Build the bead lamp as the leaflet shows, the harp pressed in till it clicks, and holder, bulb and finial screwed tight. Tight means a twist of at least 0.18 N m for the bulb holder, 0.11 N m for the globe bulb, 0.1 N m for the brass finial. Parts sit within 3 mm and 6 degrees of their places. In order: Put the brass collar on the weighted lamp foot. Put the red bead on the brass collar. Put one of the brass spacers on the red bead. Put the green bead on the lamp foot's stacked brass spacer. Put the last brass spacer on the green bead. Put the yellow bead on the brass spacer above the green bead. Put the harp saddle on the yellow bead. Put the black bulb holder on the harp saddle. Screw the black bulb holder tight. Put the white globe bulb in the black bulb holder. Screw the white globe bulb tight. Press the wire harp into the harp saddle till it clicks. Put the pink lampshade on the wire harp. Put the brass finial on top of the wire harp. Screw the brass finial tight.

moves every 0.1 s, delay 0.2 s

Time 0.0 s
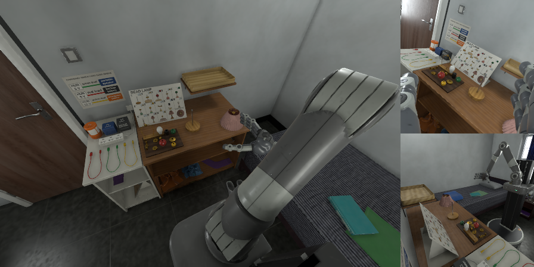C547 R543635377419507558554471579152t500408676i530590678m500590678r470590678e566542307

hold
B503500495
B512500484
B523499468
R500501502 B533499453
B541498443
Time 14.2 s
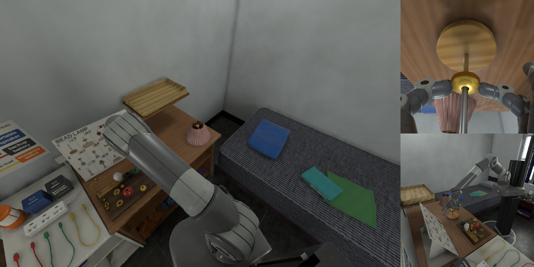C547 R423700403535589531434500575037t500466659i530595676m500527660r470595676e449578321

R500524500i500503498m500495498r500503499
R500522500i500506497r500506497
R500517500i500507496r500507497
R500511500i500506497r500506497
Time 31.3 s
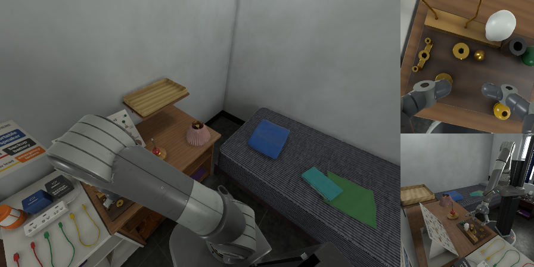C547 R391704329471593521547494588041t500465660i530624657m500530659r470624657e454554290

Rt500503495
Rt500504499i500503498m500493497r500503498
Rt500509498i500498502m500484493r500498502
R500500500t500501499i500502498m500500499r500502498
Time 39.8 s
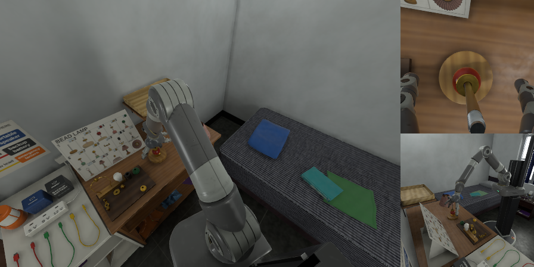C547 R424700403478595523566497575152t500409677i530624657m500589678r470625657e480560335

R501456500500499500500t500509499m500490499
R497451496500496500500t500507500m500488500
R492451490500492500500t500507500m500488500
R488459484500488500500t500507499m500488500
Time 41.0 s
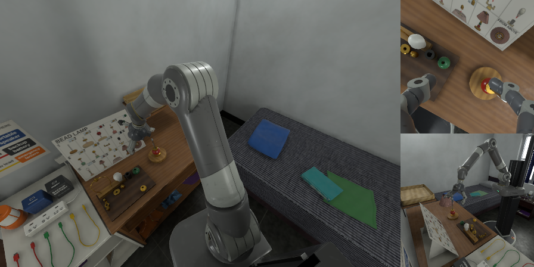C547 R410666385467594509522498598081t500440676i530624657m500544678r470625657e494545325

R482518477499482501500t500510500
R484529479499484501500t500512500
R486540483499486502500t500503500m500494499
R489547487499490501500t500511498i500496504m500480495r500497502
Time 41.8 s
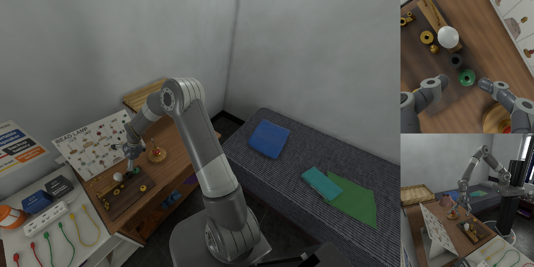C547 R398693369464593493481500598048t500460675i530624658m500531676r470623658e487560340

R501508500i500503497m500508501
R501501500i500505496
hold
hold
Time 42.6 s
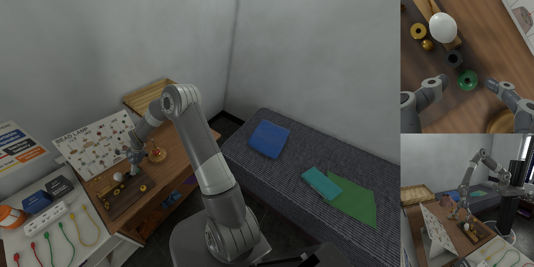C547 R398704369464593493482500598056t500459676i530624658m500539678r470624658e485567345

R500516500
R500512500
R500506500
hold
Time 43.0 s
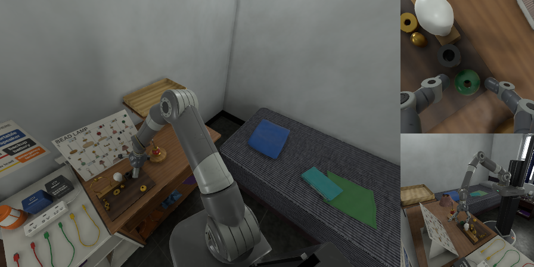C547 R398712370463593493482500598056t500459676i530623659m500539678r470624658e483574348

Ri500503497
hold
Rt500505500i500502498m500496500
Rt500512500m500488500
Rt500512500
Rt500513500m500488500
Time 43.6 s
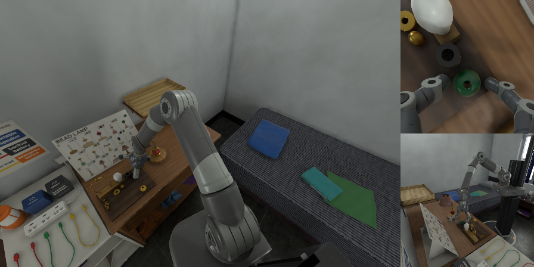C547 R398713370463593493482500598055t500460676i530622659m500538678r470624658e482574348

Rt500502499m500498499
Rt500504498i500500499m500491497r500498502
Rt500507497i500496504m500485495r500493506
Rt500509497i500493506r500490508
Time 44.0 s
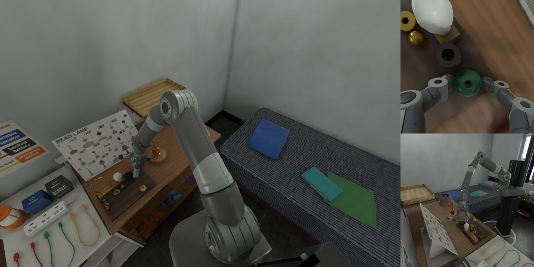C547 R398713370463593493482500598039t500469677i530622660m500531679r470624658e482574348

R500497500t500511497i500493505m500485496r500491507
R500487500i500493505r500492506
R500475499t500510497i500493505r500492505
R500462499i500493505r500492505
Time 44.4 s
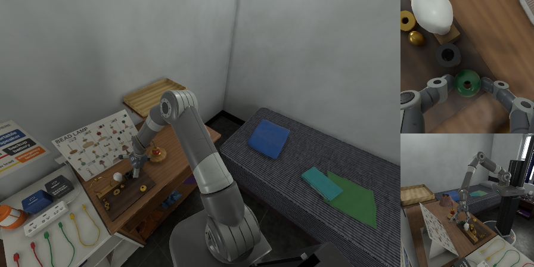C547 R398713370463593493482500598037t500469676i530615666m500529678r470615665e482574348

R501452501r500493504
R503447504500501499500i500499501r500493504
R507447506500502499500
R512449510500505500500r500495503
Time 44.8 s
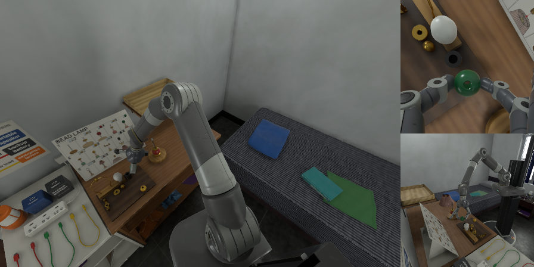C547 R398698370463593494482500598037t500469676i530607671m500530678r470606671e487564343

R518453516499508500500
R525460523499512500500
R531469528499514500500
R536478531499516500500e520487491
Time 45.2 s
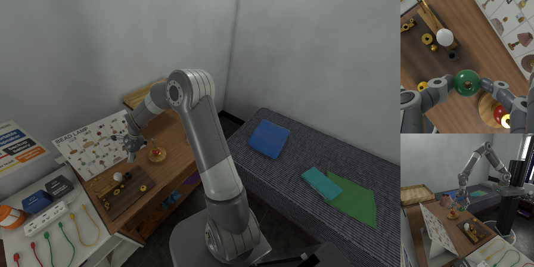C547 R403675374463593497490499599037t500469676i530606671m500530678r470600675e494551334

R538486534500518499500e518491493
R538492535500518499500e514494495
R537496533500517500500e510495497
R530498526500513500500
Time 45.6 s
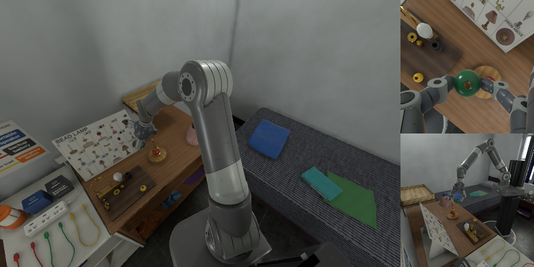C547 R418665388463593505514500599037t500469676i530606672m500530678r470599675e503544329

R521498519500509500500
R510499510500505500500
hold
hold
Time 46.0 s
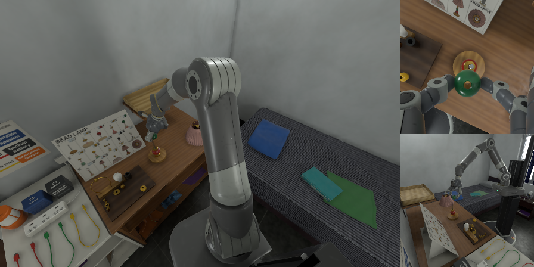C547 R431663400465593512534501594037t500469676i530606672m500530678r470599675e507543328

R500500499501500499500
hold
hold
R490502504
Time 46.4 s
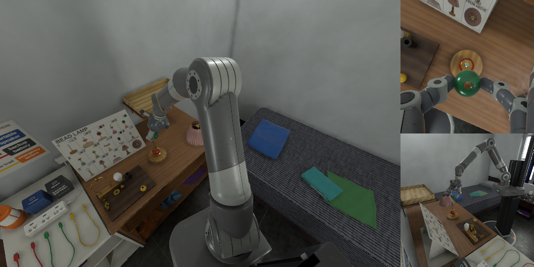C547 R432663400466593513536500593037t500469676i530606672m500530678r470599675e506543328

R481505507
R481509506
R487510503
R495508502
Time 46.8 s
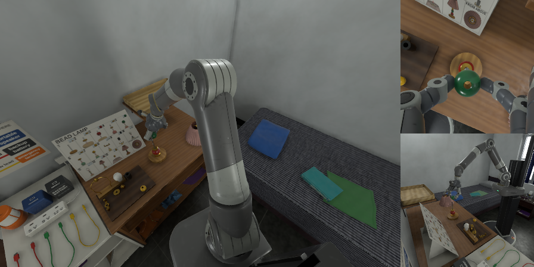C547 R428664402466593513536500593037t500469676i530606672m500530678r470599675e504545330

R499508501
R500508501
R500509500
R500517499
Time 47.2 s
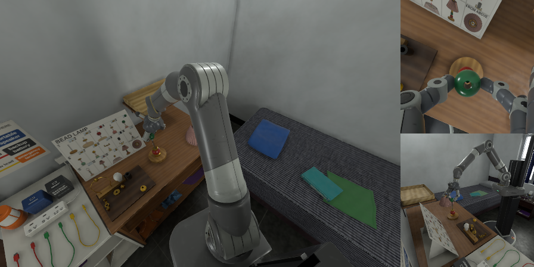C547 R425669403466593513536500593037t500469676i530606672m500530678r470599675e501548332

R500525500
R500531500
R500533500
R500531500
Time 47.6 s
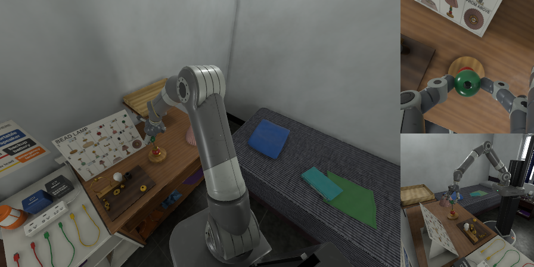C547 R424676403466593513536500593037t500469676i530606672m500530678r470599675e499551336

R500527500
R500520499
R500513499
hold
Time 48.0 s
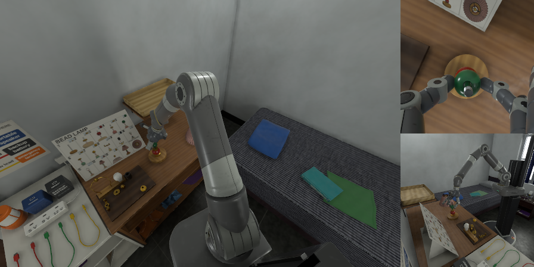C547 R424690403466593513536500593037t500469676i530606672m500530678r470599675e497557342

R501501500
hold
hold
Rt500509498i500502499
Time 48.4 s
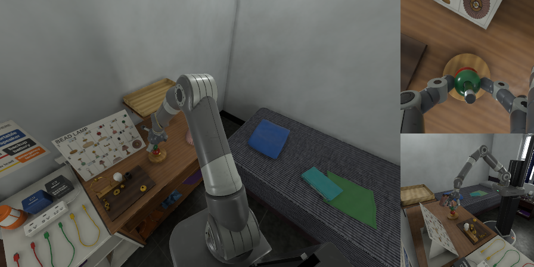C547 R424693403466593513536500593037t500469676i530606672m500530678r470599675e496559343

Rt500500502i500504497m500495500r500504497
Rt500477507i500510493m500519506r500512492
Rt500457505i500512491m500544505r500516490
Rt500448499i500513490m500553499r500519487
Rt500460495i500509492r500515489
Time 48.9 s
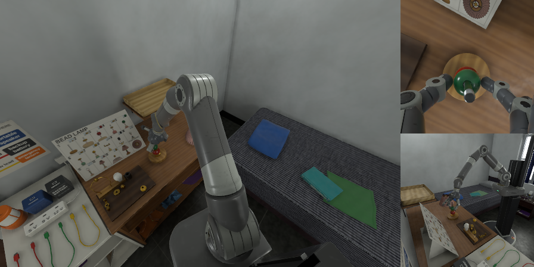C547 R425693403466593513536500593058t500458681i530613667m500539682r470606670e497559343

Rt500475494i500507493m500522495r500510492
Ri500505496m500511497
Rt500495498i500505496
R500498500t500501498i500504496m500497499
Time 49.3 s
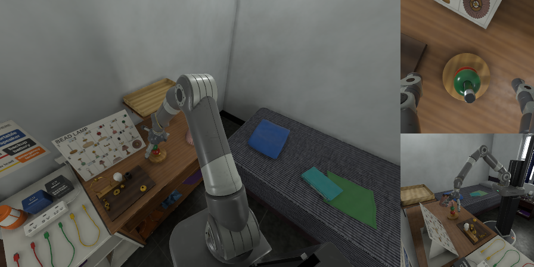C547 R425693403466593514536500593152t500412678i530620661m500588679r470624658e496559343

R501489498t500509499m500489500
R503479495t500510499m500489500
R511473484t500510499m500489499
R517475472499501500500t500508499m500489499
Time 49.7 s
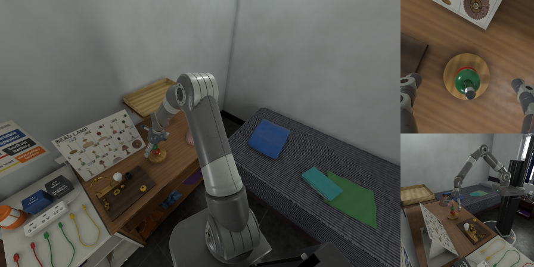C547 R425690402466593514536499593142t500416677i530621660m500582679r470625657e497558342

R513481462499504499500t500507500m500489500
R505489455499507498500t500506500m500488500e497477467
R491500453498510497500t500506500m500487500e485484470
R480508455498513497500t500507500m500488500e472493475
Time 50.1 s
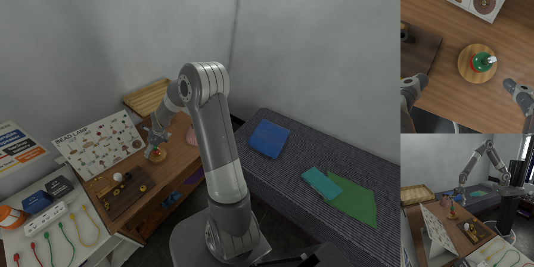C547 R430680389467593515540500592119t500426676i530620661m500568678r470625657e501547331

R473512457498514496500t500508500m500488500e465498477
R471513458497514496500t500509500m500488499e464502478
R472513460497514496500t500509499m500488494e465504479
R473513462498514497500t500509500m500488489e467506479
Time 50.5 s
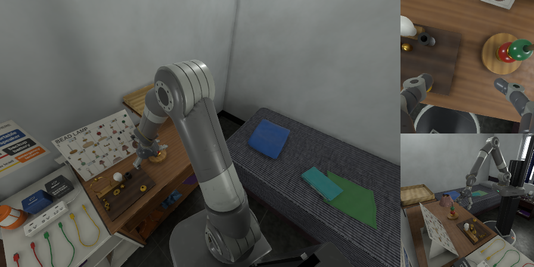C547 R422684370474595517557500582096t500433676i530620661m500553678r470625657e492542319

R473513462498514497500t500510500m500487484e466507477
R472513460497514497500t500510500m500490488
R470513460497514497500t500510499m500497494
R470515461497514497500t500511492m500498498
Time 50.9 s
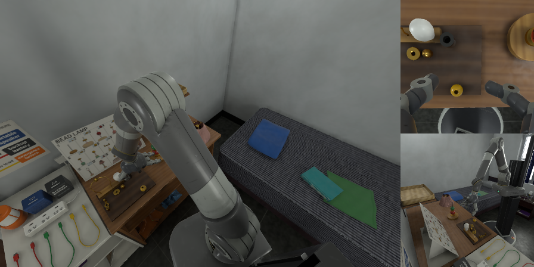C547 R410689352483597518573500568068t500444676i530620661m500535664r470625657e477544310

R466516467498513498500t500512487
R462519474498511499500t500512484
R459521485498508499500t500510491i500504496m500497499
R459522496499506499500t500506501i500502498m500488496r500497502
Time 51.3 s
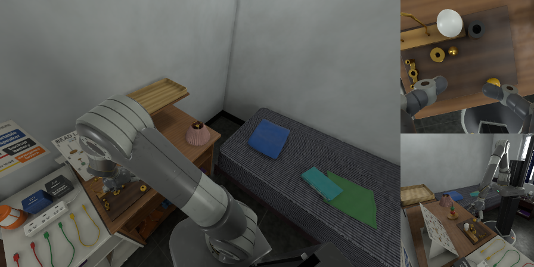C547 R396696337490598517586500551050t500459667i530620661m500532660r470625657e461551300

R466518503499503500500t500496503i500504496m500500501r500500499
R476513506t500499497m500503501r500501499
R488506505t500501495m500506502
Rt500501499m500497499r500500501
